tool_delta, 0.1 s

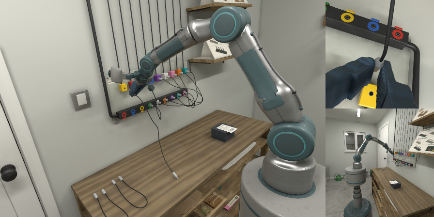R -190 286 1041, -50 69 52, -72 -1 -70, 9. Base. Camera 716, -3 35 94, 100 9 0

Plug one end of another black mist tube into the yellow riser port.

R500500500500500500491 B500500500
